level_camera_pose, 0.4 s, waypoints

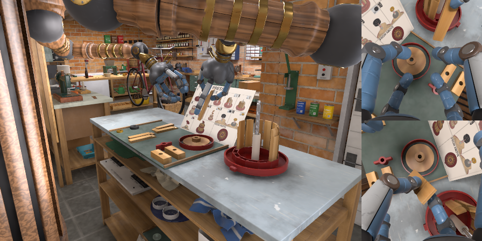R 119 168 993, -17 84 52, 85 39 -35, 8, tips 0 -14 178, 117 0 177, 0 14 178, -120 0 176. L -8 179 1112, 66 70 -27, 27 -56 -78, 57, tips 0 38 179, 39 0 178, 0 -38 178, -38 0 179. Base. Camera 439, 0 27 96, 100 2 0
R530542498483584552585539465008t500500500i500500500m500500500r500500500 L498545528566570473527444422057t500500500i500500500m500500500r500500500 B500500500

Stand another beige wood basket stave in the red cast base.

R550560481513588546591507460000t500512493i499500500m500484490r503500501 L490562553539591484569460439051t500500499
